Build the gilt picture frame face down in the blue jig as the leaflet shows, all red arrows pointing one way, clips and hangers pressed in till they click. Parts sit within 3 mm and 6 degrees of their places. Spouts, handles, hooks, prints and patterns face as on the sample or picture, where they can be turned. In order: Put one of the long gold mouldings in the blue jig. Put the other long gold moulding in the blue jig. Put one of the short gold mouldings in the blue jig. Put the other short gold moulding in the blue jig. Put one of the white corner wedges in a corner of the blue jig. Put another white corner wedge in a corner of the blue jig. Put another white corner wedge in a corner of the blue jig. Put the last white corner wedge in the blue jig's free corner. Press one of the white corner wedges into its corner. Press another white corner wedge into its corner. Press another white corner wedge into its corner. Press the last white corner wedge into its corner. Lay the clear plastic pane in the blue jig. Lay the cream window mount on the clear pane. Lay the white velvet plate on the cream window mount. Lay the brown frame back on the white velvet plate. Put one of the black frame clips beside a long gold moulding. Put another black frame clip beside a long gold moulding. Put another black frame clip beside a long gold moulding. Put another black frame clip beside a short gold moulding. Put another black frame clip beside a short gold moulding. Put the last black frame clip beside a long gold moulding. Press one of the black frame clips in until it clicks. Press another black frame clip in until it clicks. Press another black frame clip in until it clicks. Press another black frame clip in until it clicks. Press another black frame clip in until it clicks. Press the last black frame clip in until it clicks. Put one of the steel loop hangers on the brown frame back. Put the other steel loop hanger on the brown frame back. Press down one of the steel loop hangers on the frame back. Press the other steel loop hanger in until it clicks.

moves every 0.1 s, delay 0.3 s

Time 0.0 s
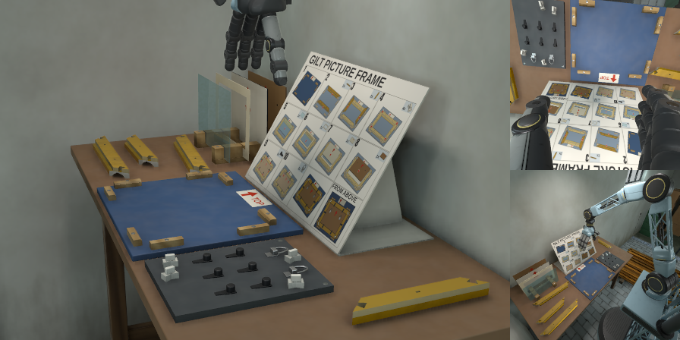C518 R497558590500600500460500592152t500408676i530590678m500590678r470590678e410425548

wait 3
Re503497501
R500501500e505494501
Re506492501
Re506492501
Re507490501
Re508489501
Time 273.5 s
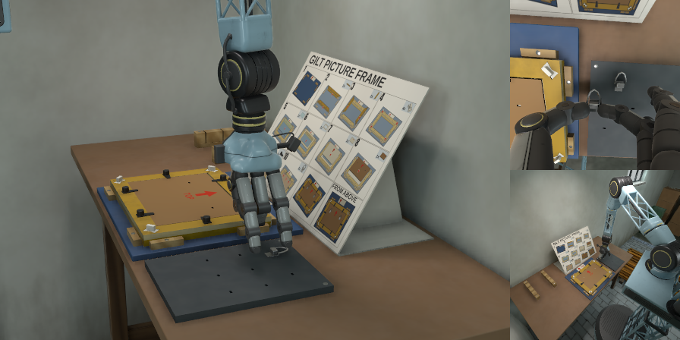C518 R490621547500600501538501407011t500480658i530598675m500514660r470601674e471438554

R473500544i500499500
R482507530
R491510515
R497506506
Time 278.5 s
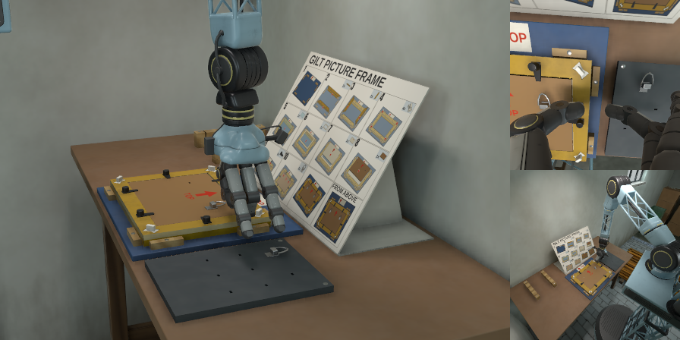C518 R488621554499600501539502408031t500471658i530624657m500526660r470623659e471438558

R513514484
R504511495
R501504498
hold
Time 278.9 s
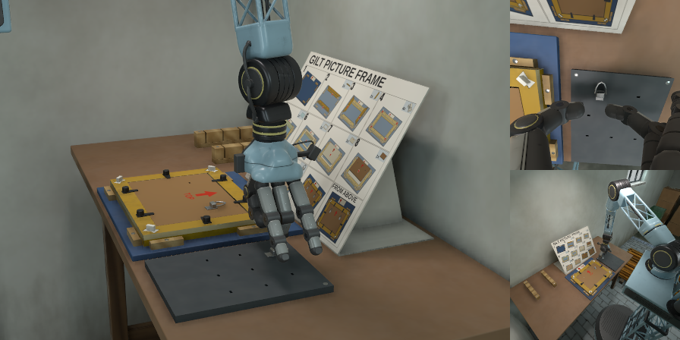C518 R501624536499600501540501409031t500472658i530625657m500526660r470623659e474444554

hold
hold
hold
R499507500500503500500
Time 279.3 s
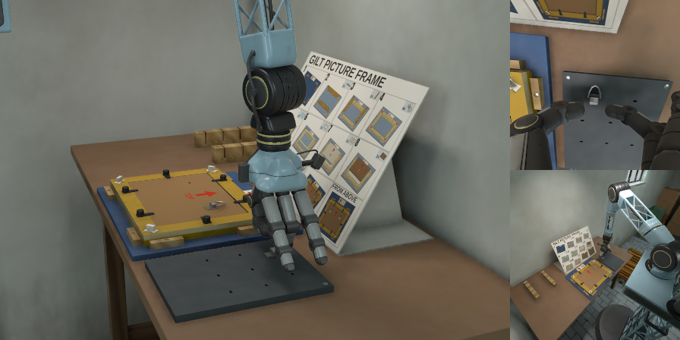C518 R502627534500600500541500409031t500472658i530625657m500526660r470623659e475446552

R499513501500506500500
R499516501
R500513500
R499509500
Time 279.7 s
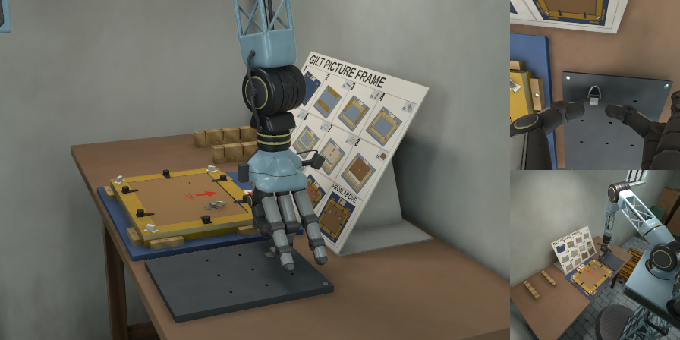C518 R502628534500600500539500408031t500472658i530625657m500526660r470623659e475447552

R500503500500500500500
hold
hold
Rt500502500m500498500
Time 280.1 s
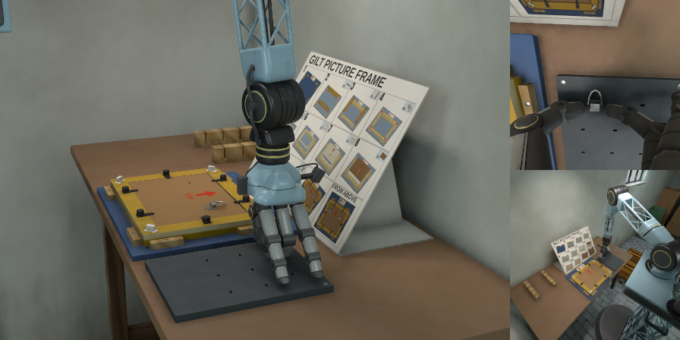C518 R502633535499600500536500407031t500472658i530625657m500526660r470623659e476452551

Rt500505500m500495500
Rm500495500
Rt500504500m500495500
Rt500503500m500495500
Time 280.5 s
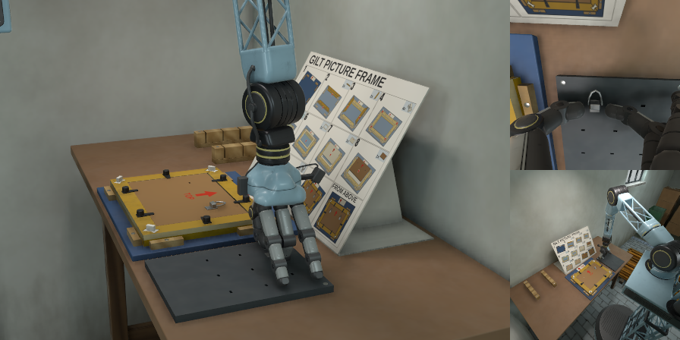C518 R502633535499600500536500407031t500472658i530625657m500526660r470623659e476452552

Rt500503500m500495500
Rt500503500m500495500
Rt500504500m500495500
Rt500504500m500499500
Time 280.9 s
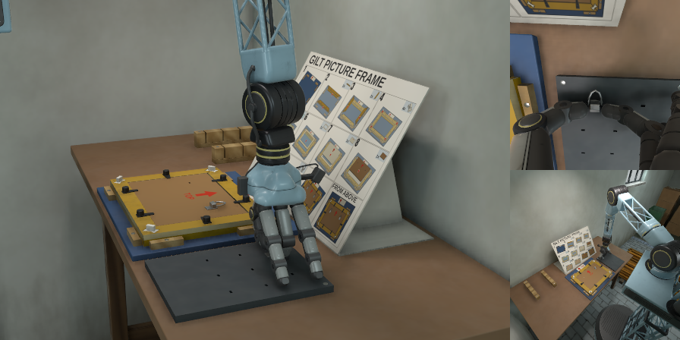C518 R502633535499600500536500407020t500477658i530625657m500520660r470623659e476452551

Rt500501499i500500501m500497498r500501499
Rt500503497i500496504m500492495r500499501
Rt500506496i500493506m500487493r500495504
R500499500t500507495i500493506m500487493r500491507
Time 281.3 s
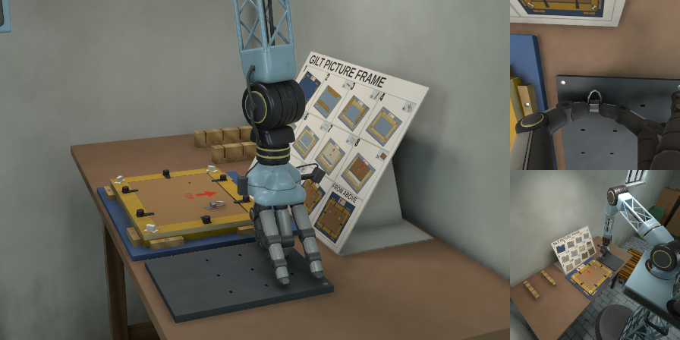C518 R502633535499600500536500407014t500479659i530625657m500516661r470623659e476452551

R500491500t500508496i500492506r500492507
R499483501t500507497i500492506m500490496r500492506
R497477507t500504499i500492506m500493498r500492506
R492477516t500503498i500492505m500495498r500495504
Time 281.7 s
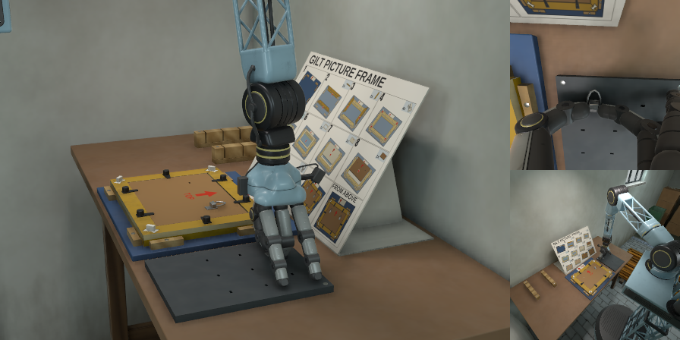C518 R502633535499600500536500407011t500480657i530619662m500514659r470618663e476452551

R485480533t500503498i500492505
R476486547501499501500i500492505
R471490554t500504498i500492505m500494497
R470492555i500494503
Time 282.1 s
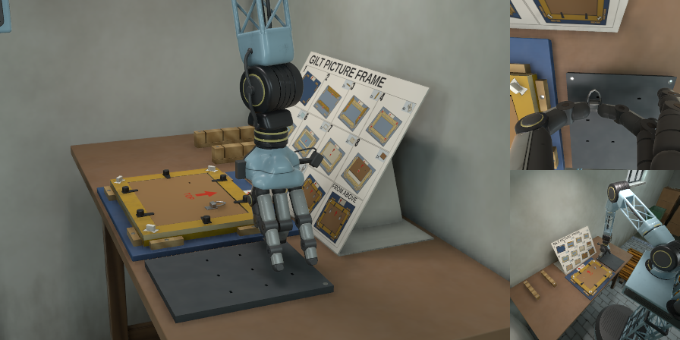C518 R501625537500600500536500407011t500480658i530610669m500514660r470608671e474444554

R470493555i500497501
R469493556i500498501
R469494556i500497501
R469495555
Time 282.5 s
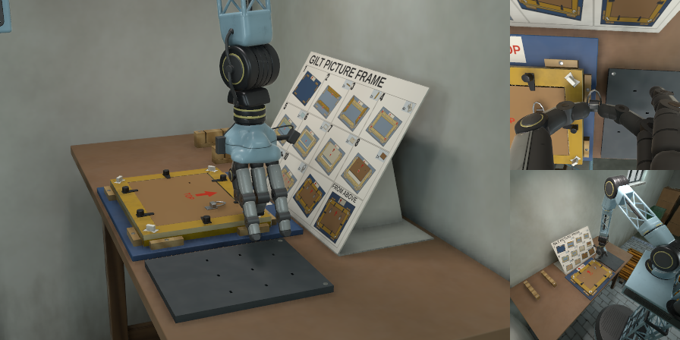C518 R490620558499600501536501407011t500480658i530600674m500514660r470606671e470437565

R470496555
R469496554i500498501
R469496555501499501500
R468497554i500499500m500492496
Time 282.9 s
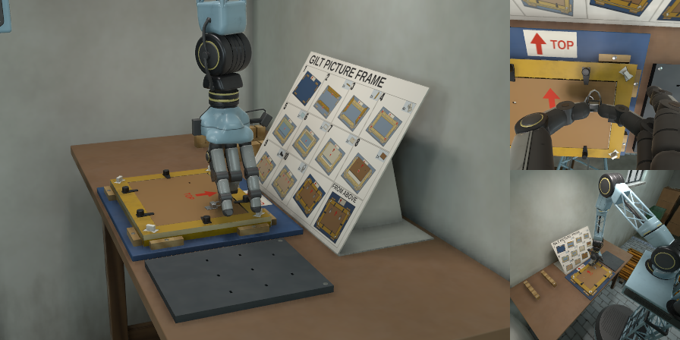C518 R477618580499600501536501407011t500480658i530596676m500514660r470606671e465433578

R470501553t500506497m500491496
R472507548m500490495
R481514533t500507496m500489494
R490517517m500490495r500501499
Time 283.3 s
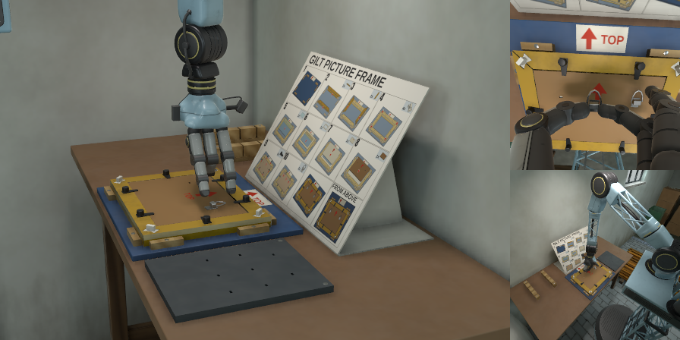C518 R464616602499600501537502407011t500480658i530594676m500514660r470606671e457431595

R498512505t500506497m500492496
R500505500t500503499i500499501m500495498
hold
hold
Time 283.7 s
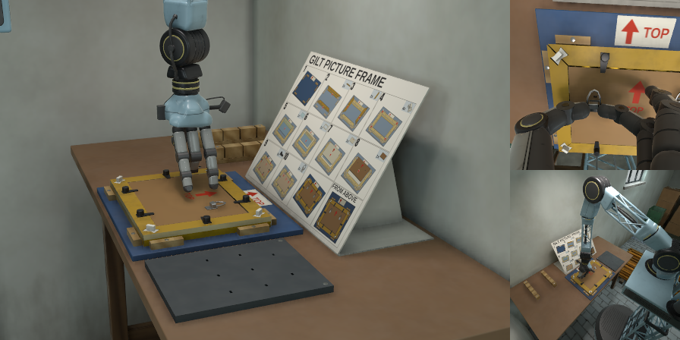C518 R455621617499600501537501407011t500480658i530594676m500514660r470606672e454436606

Rt500504498i500509496r500504498
Ri500509496
Ri500509496
Ri500508495r500503498
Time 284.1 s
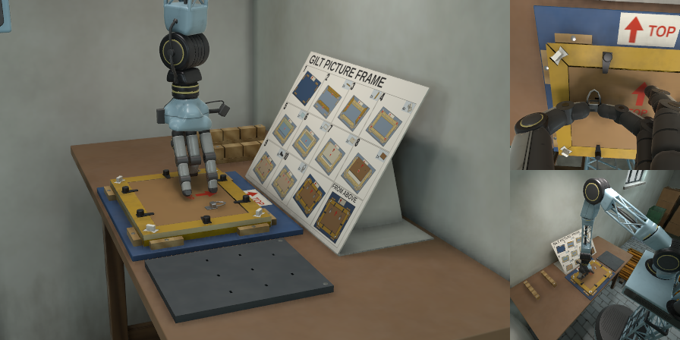C518 R455622617498600501537502407011t500479658i530594677m500514660r470602674e455437605

Ri500508495r500504497
Ri500508495r500504497
Ri500508495r500505496
Ri500508494r500507495
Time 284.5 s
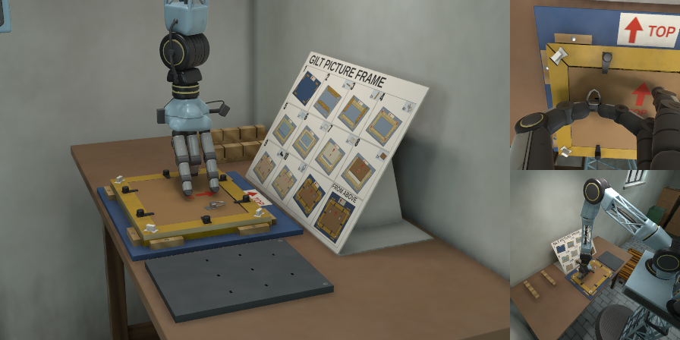C518 R455622617498600501537502407011t500479658i530605672m500514660r470606671e455437605

hold
hold
R501506498499501500500
R501511496499502501500
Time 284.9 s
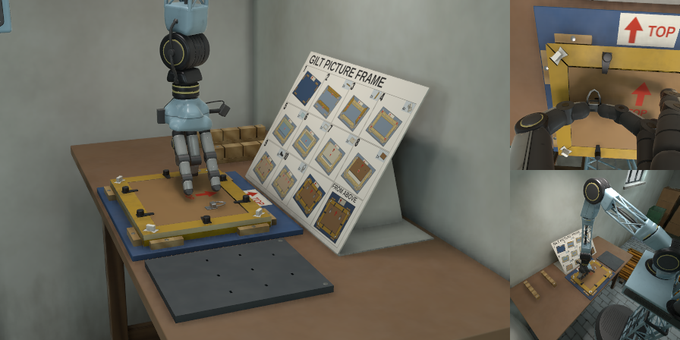C518 R455622617498600501537502407011t500479658i530615665m500514660r470612667e455437605

R501513497
R501509499
R500504499
R499501500i500507494r500506495
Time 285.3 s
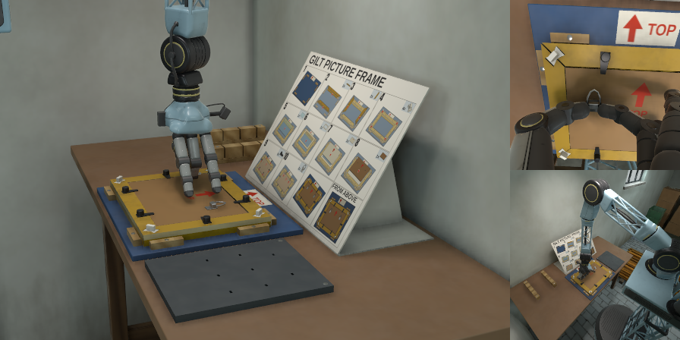C518 R456624616498600501536501407011t500479658i530618663m500514660r470615665e456440606

hold
R500501500i500507494r500507495
Rt500503498i500502498m500496498
R500500500t500501500i500498502m500499500r500498501
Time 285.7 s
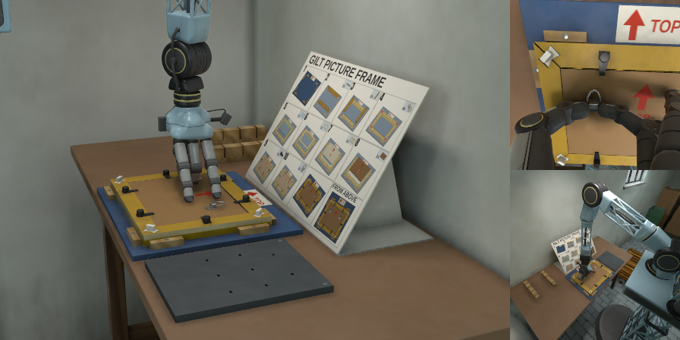C518 R456626616498600500536501407011t500480658i530620661m500514660r470617664e457442606

R500499500t500499500i500496503m500501500r500496503
Rr500499500
Rt500499500r500504497
Rt500499500m500501500r500504497
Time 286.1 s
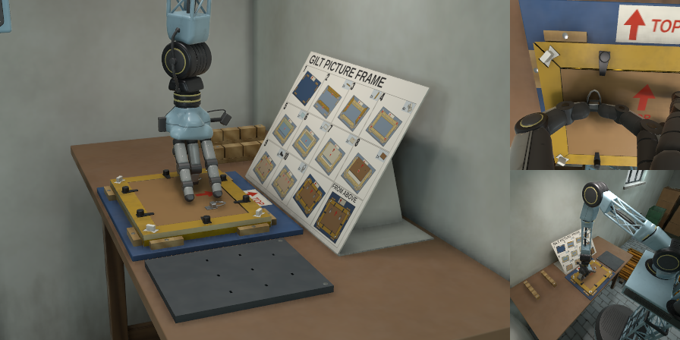C518 R456627616498600501536501407012t500480658i530625657m500515660r470621660e457442605

Rt500496500m500503500r500504496
R500500500t500492500i500501499m500509499
R500499500t500492500i500502499m500510499r500505496
R500492500t500496500i500502498m500507500r500505496
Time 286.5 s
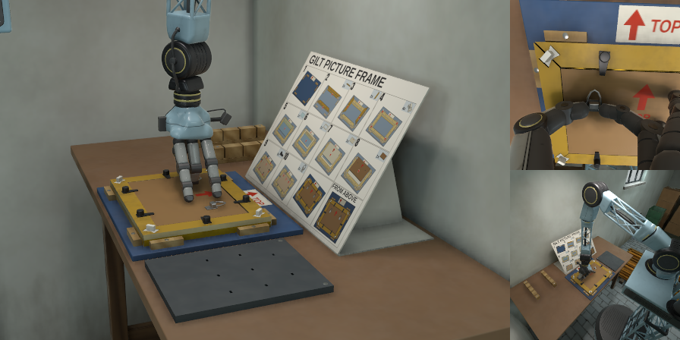C518 R456626616498600500536501407015t500478658i530621659m500516660r470618663e457442606

R500484500t500499500i500501499
R500480500i500501499r500505496
R499482500
R500489501499500500500r500503497
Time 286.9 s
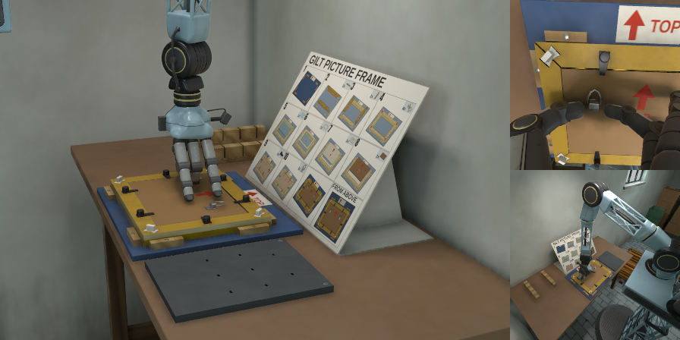C518 R456625616497600501536501407031t500471658i530624658m500525660r470620662e456441606

R500496500r500503497
hold
Rr500504496
Rt500506504i500502499m500495502
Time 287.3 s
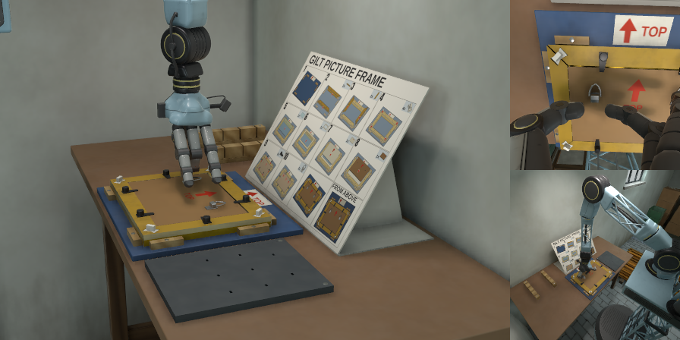C518 R456619616498600500535501406031t500471658i530625657m500526660r470622659e450434609

Rt500506507
Rt500506506m500495502r500505496
Rt500509504i500501499m500495502
Rt500511502m500495502r500504496
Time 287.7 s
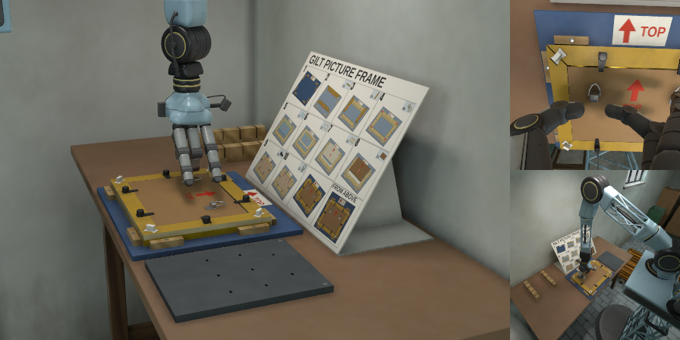C518 R456619616498600500535501406030t500472659i530626656m500525661r470622659e449434611

Rt500512501m500495502r500501499
Rt500513499m500495501
Rt500513498m500495501
Rm500495501
